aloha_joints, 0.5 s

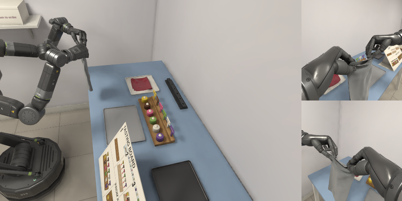R joints 66 17 -19 92 61 -72 24, 587 -48 1215, 17 69 -70, 83 29 48, 0, tips 15 41 125, 23 49 125, 7 49 127, -10 43 56, -22 42 51. L joints 67 20 -21 92 64 -70 24, 585 50 1215, 16 -69 -71, -82 30 -49, 0, tips 14 -38 126, 25 -51 126, 6 -50 127, -10 -43 56, -22 -42 51. Torso joints 294. Base. Camera 634 -1118 1770, 26 71 -66, 96 -29 7
[1.176, 0.341, -0.371, 1.602, 1.122, -1.226, 0.424, 0.00, 0.014, -0.038, 0.126, 0.025, -0.051, 0.126, 0.006, -0.050, 0.127, -0.010, -0.043, 0.056, -0.022, -0.042, 0.051, 1.158, 0.296, -0.326, 1.608, 1.066, -1.263, 0.421, 0.00, 0.015, 0.041, 0.125, 0.023, 0.049, 0.125, 0.007, 0.049, 0.127, -0.010, 0.043, 0.056, -0.022, 0.042, 0.051, 0.294, 0.000, 0.000, 0.000]

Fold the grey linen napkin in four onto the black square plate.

[1.129, 0.340, -0.381, 1.572, 1.126, -1.193, 0.388, 0.00, 0.020, -0.079, 0.105, 0.018, -0.032, 0.117, 0.004, -0.031, 0.115, -0.010, -0.043, 0.056, -0.021, -0.042, 0.051, 1.113, 0.305, -0.345, 1.578, 1.078, -1.218, 0.388, 0.00, 0.020, 0.077, 0.105, 0.018, 0.031, 0.117, 0.003, 0.030, 0.114, -0.010, 0.043, 0.056, -0.021, 0.041, 0.052, 0.345, 0.000, 0.000, 0.000]
